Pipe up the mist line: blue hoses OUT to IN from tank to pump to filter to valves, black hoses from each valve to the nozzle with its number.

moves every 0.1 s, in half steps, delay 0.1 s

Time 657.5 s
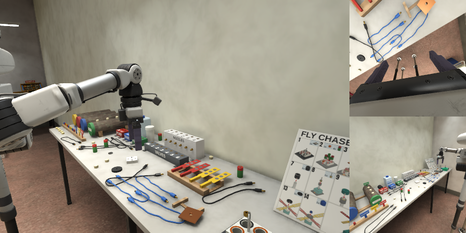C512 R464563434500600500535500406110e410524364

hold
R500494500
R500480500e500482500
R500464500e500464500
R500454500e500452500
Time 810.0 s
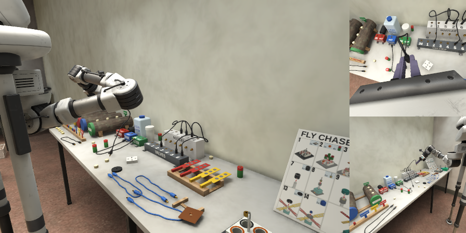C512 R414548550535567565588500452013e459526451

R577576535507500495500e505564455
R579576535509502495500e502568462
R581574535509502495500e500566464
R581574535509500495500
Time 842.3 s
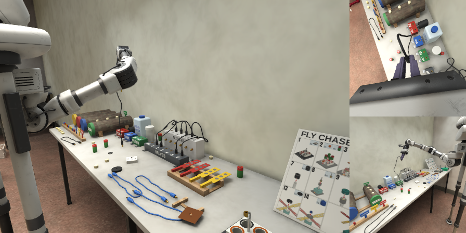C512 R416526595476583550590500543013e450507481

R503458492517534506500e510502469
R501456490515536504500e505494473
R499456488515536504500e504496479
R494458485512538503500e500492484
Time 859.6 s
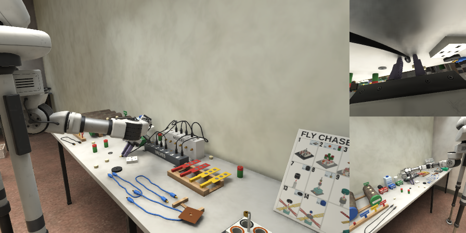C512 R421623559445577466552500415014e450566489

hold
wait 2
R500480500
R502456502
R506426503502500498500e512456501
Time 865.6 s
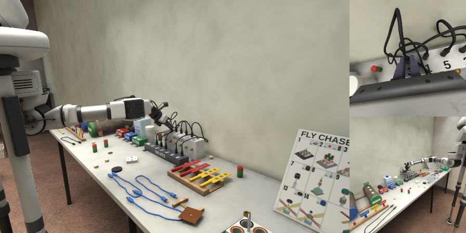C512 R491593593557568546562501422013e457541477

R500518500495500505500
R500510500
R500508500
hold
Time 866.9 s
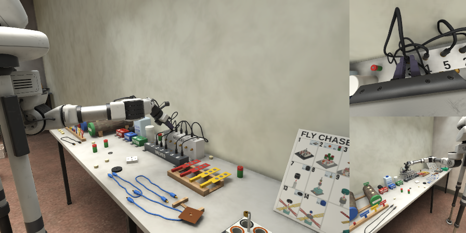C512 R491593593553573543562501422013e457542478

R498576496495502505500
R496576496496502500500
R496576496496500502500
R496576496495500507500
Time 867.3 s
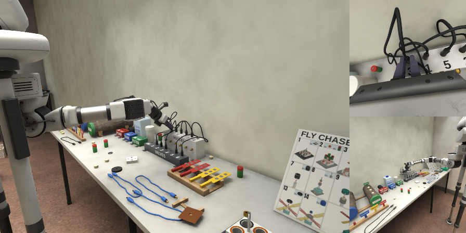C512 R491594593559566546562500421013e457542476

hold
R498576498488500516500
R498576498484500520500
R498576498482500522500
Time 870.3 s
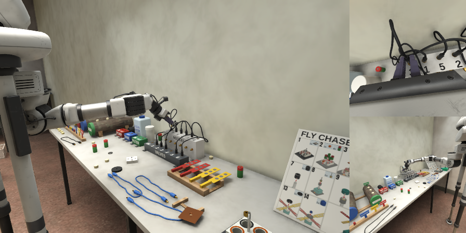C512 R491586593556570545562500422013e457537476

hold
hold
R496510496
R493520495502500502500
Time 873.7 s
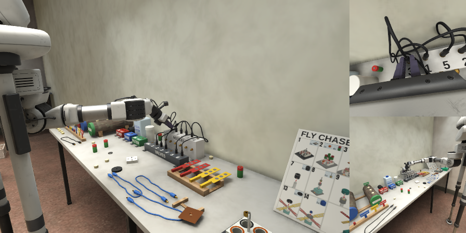C512 R491592593556569546562501422013e458541476

R500534498
R500544498495500507500
R498548498493500507500
R498554498
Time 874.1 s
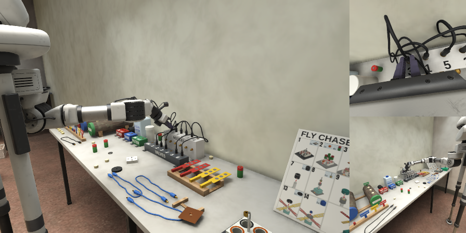C512 R491593593556569546562501422013e457542476

R498558498491500509500e497512510
R498558498
R498552498
R498534498495502507500
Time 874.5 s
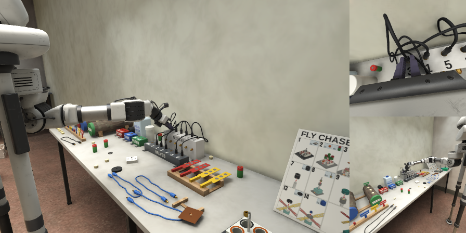C512 R491595593556569546563501422013e457542477

R500518498496502504500
R500508498
R500500498498500502500
R498498498
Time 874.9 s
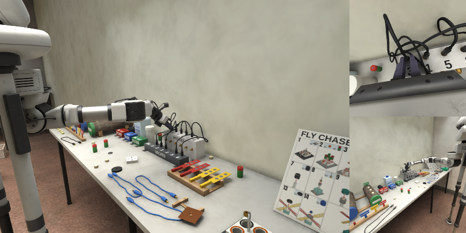C512 R491595593555570545562501422013e457542476

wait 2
R498498498498500500515
hold
R500500498
hold
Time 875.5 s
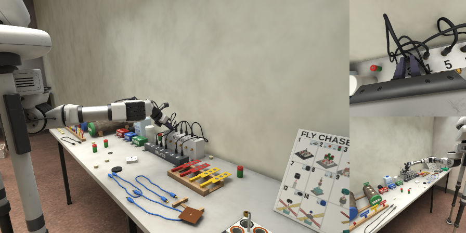C512 R491595593555570545562501422020e457542476

hold
R498498498
R489486491
R478470482498500498500
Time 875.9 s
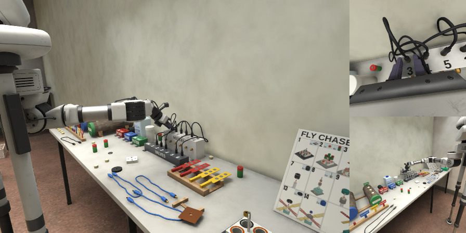C512 R491594592555570545562501422028e458541476

R462454470496500500500e505464473
R447444462495500507500e504450467
R436442449490502515500e502448468
R427450442482500522500e501456470
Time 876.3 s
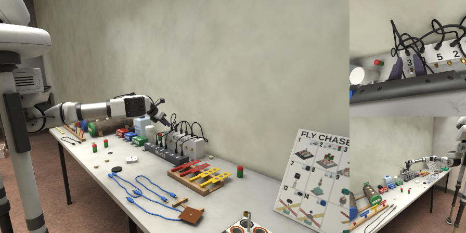C512 R483585586554573543562500422028e458533470

R422452439479500527500e499456474
R418456437477500529500e497460478
R416458435475500531500e496462482
R414458435475500531500e495466489
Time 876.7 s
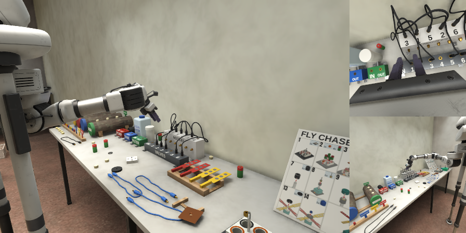C512 R467575573540586531562500422028e458525465

R414458435475500531500e495470491
R416460435475500531500e495476493
R425462442481500524500
R436468451486500518500
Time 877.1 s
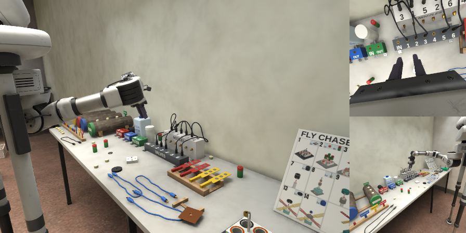C512 R450567560521596516562500422028e457520462

R451478463
R467486476
R482492488498500502500
hold
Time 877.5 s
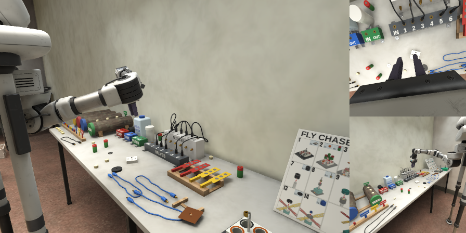C512 R441563553516598512562500422028e457518460

hold
hold
hold
hold
B495504493
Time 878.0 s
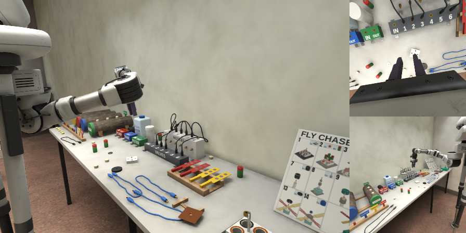C512 R441563553515598512562500422028e457518460

B488513482
B479523468
B472531457
B467537449
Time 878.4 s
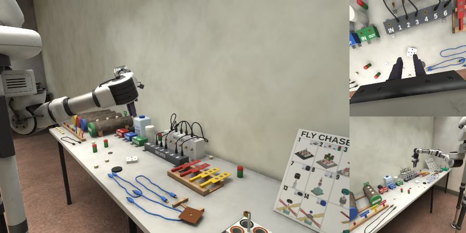C512 R442563543516598511556500417028e450518449

B465540444
B465541444
B467538448
B472532456
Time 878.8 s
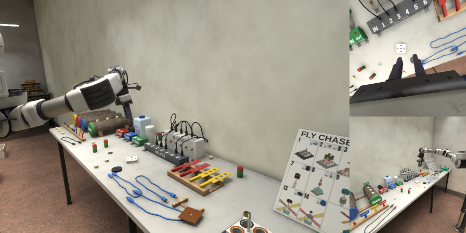C512 R440562523517598508543500410028e434518429

B479524466
B487515478
hold
hold
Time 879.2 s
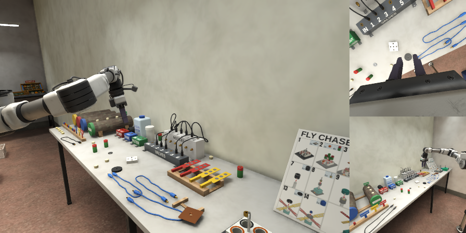C512 R438562515518598507536500407028e426519421

hold
hold
hold
hold
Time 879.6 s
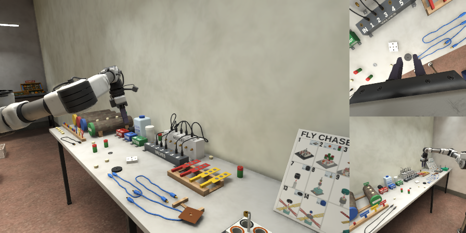C512 R439562515518598507536500407028e427518421

hold
R510510485500498502506
R520518467498494504500
R529526452497484508500
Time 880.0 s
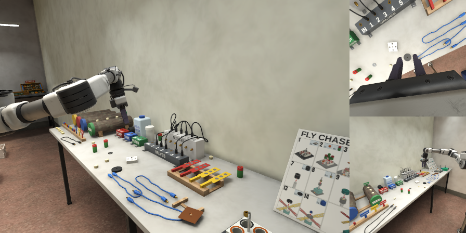C512 R441564512517598507538500408028e426520418

R532528450493474511500
R531528452492466515500
R525524459490464515500e498520482
R522522463490464515500e499512492
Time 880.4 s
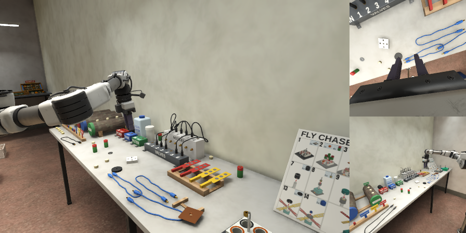C512 R447570503506600504557500418034e426526413

R520520465487464514500
R520520465487464514500
R520520467485464514500e501490506
R522520467485464512500e499474508
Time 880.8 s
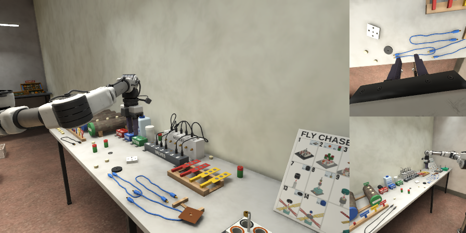C512 R451574496496600496576500435034e426528413

R522518467485464510500e499472512
R520518467483464510500e497468512
R520518467483464510500e500472518
R522516465483464508500e502484516
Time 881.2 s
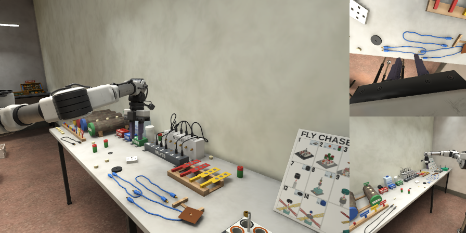C512 R455577489491598483590500456034e425521415

R520520465483464506500e500482514
R520520467482464504500e498472516
R520518467482464504500e500478518
R522518467482464502500e501492512
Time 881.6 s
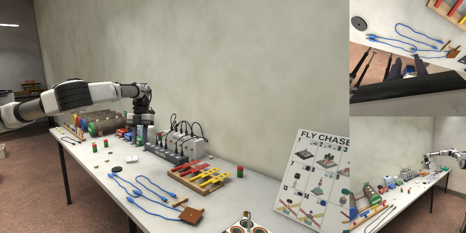C512 R459581482493595469598500480034e425518418

R522520465480464502500e503500512
R520520467480464500500e501496508
R520520467482466500500
R520520467482464498500
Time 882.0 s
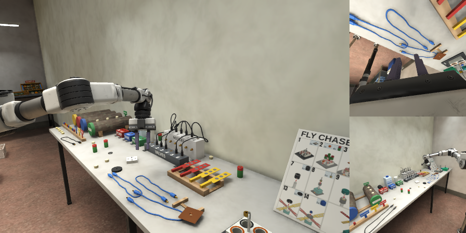C512 R464585476502590456600500504034e426517420

R520520467482464498500
R519522470481464496500
R519524470481464494500
R519526470481464494500
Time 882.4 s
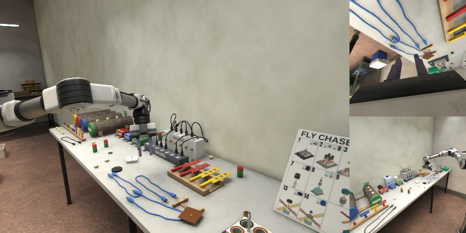C512 R468590469516583447596500529034e425517419

R521526469483464492500e495490493
R521528469483464492500
R520532465485464490500e495506478
R524546461487468491500e497522472
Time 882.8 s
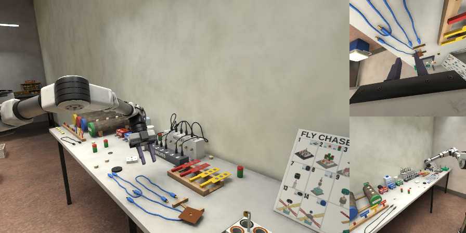C512 R472596463535575444585500553034e425516417

R525554457489474491500
R524552463491484495500
R517542474
R509526487500498500500
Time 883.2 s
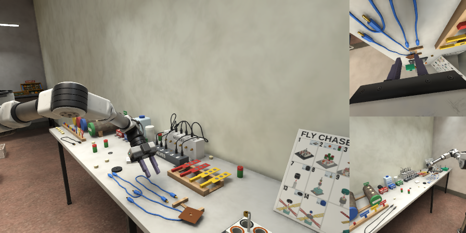C512 R476606456544571445578501563034e424521413

hold
hold
R500500500
hold
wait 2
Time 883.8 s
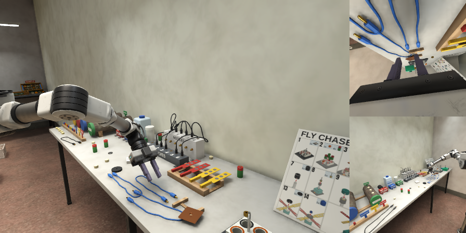C512 R477607455545571445578500563034e424522412

hold
R500498500
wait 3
R515516486500500500494
R529532470500502500500
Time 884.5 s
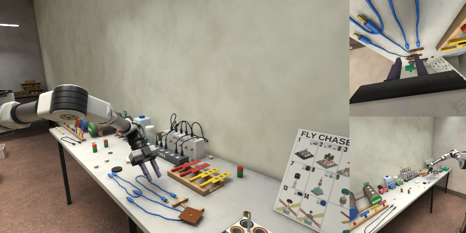C512 R478608454545571445578500563034e424522412

R541548455500504500500
R541554455
R530554466500502500500e504528498
R518546482
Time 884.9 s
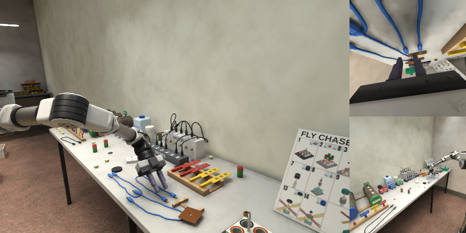C512 R485618446543571444579500561028e425529410

R507534495
R502524498
hold
hold
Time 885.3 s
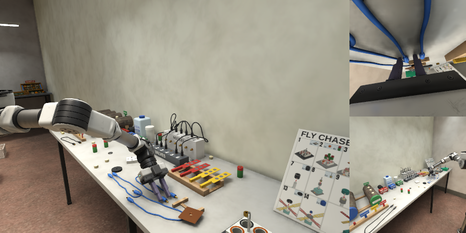C512 R486623445543571444579500561028e426532411

hold
R500502500500500500472
hold
hold
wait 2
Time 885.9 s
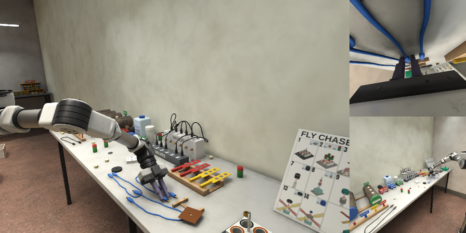C512 R486623445544571444579500561013e426532411

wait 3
R498482498
R498458498
R500426500502504502500
R500408500506508503500
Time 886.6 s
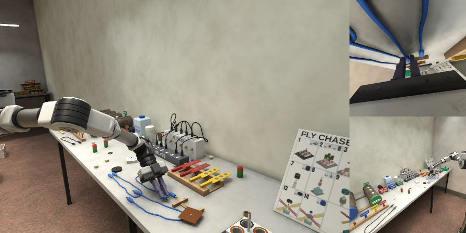C512 R486618445543571444579500561013e424528409

R500404500513516509500e482446482
R498414498520524514500e482456482
R498430498524528515500e486472485
R498442498526530513500
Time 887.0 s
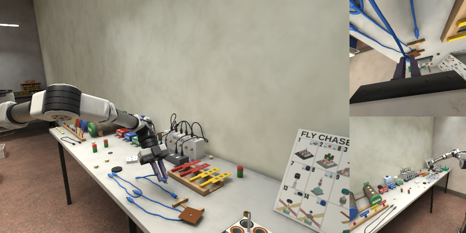C512 R486600445531579447586500551013e421519405

R498450498526530513500
R498452498525528511500
R498452498527528511500
R498452496529528509500
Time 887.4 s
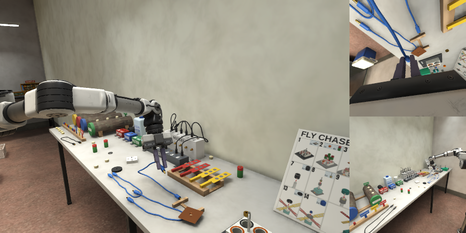C512 R485589445515590458595500533013e419518402

R496452496529530507500e485492478
R496454496527530505500e486490480
R496452498529528503500e483492476
R496452498529528503500e481498472
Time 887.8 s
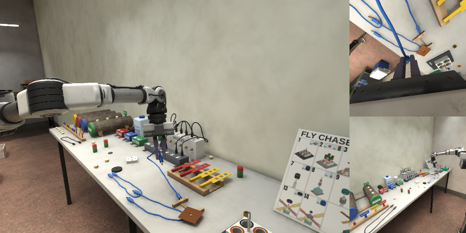C512 R484579444503597475599500512013e415516397

R496452498530528501500e481496472
R496452496528530501500
R496452496530530499500
R496454496530528497500
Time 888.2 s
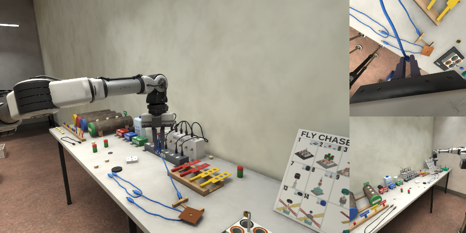C512 R483569444500600495600500492013e411516391

R496454496530528495500
R496452498528528495500
R496452498527528493500e468496465
R496452498527528491500e464494464
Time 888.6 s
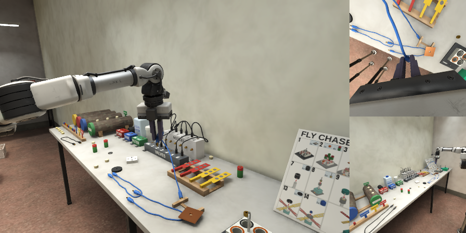C512 R482560444504599515596500472013e405516383

R496452498527530489500
R496450498527528489500
R496452498527528487500
R498452498526528485500
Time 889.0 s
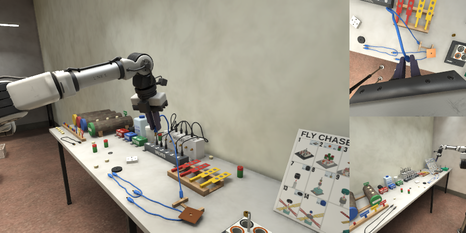C512 R482550443516594531589500454013e397516376

R498452498526528485500e456502465
R498452498524528483500
R498450500522528481500
R498446500522528481500
